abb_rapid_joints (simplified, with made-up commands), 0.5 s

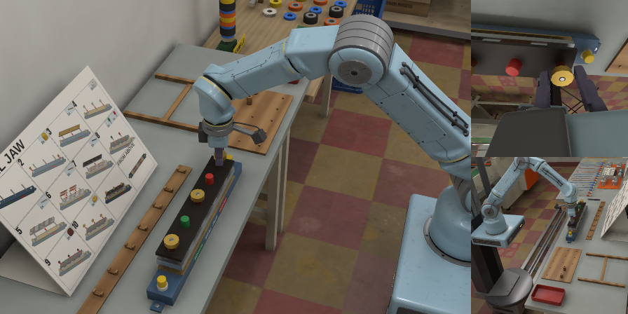R joints -20 40 -24 91 2 63 -44, 612 46 111, 0 0 -100, 29 -96 0, 34. Torso joints 505. Base. Camera 238 988 1003, 25 -71 -66, -94 -33 0
MoveAbsJ [-20.2,39.5,-24.1,91.2,2.2,62.5,-44.2], v10, fine, tool0;
g_MoveTo 34.1;
Set_torso [505.2];
Set_base [0.0,0.0,0.0];

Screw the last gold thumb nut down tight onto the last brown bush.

MoveAbsJ [-7.1,36.0,-5.4,94.2,-11.7,58.6,-95.9], v150, fine, tool0;
